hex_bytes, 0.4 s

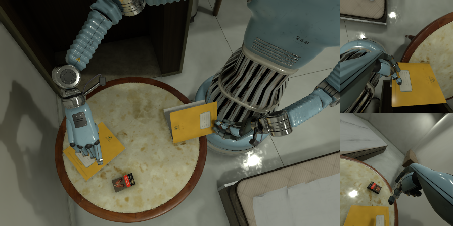R -195 798 233, -1 100 -2, 31 -1 -95, 37, tips 16 47 128, 16 131 128, 7 69 82, -9 63 71, -20 61 62. L 226 919 365, -87 12 48, -11 -99 6, 28, tips 16 -67 126, 25 -111 127, 6 -112 127, -11 -112 122, -28 -115 106. Camera 1501, 4 91 41, 100 -4 0

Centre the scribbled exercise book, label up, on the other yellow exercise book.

7EC8097F67FA7F07F7AA380080080080080080080080080080080080080080080068F62F76279D7F67FFD258007B98068008258018008138008008248017FF82A800
